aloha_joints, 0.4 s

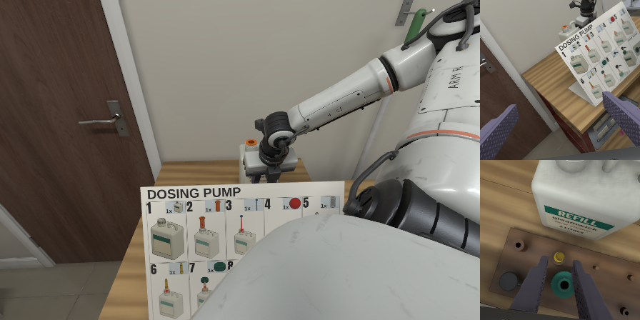R joints 17 117 -46 126 -107 48 82, 321 -528 107, 23 -25 -94, -73 -68 0, 36. L joints 43 38 -5 114 103 -93 141, 426 120 347, 12 -87 -48, -98 -3 -21, 128. Torso joints 374. Head -58 35. Camera 117 -75 560, 43 -69 -58, -85 -53 0
[0.748, 0.657, -0.094, 1.989, 1.803, -1.625, 2.454, 1.00, 0.290, 2.051, -0.808, 2.207, -1.869, 0.831, 1.431, 0.28, 0.374, -1.012, 0.615]

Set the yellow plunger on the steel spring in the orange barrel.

[0.748, 0.657, -0.094, 1.989, 1.803, -1.625, 2.454, 1.00, 0.250, 1.960, -0.817, 2.145, -1.952, 0.828, 1.455, 0.28, 0.374, -1.011, 0.615]
